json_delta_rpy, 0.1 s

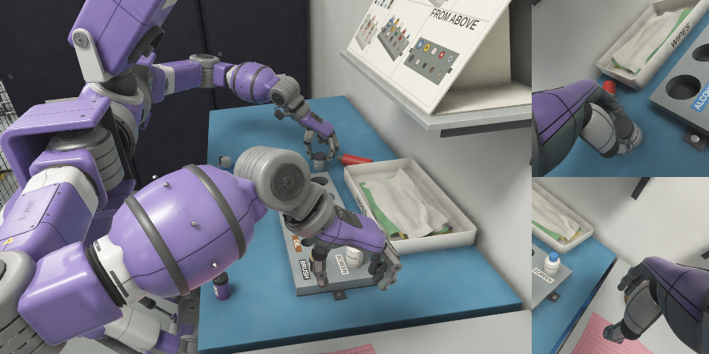R 460 -379 178, 0 0 -100, 100 4 0, 63, tips 15 8 124, 21 86 125, 4 85 125, -13 86 122. L 564 224 40, 0 0 -100, -92 38 0, 32, tips 14 -22 124, 24 -69 126, 7 -68 125, -10 -40 62. Base. Camera 326 -762 597, 6 85 -52, 99 -12 -8

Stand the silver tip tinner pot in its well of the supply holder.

{"left": {"position": {"x": 0.0, "y": 0.0, "z": 4.3}, "grip": 0.18, "ring": {"ring_x": 0.0, "ring_y": 0.0, "ring_z": -1.3}}}
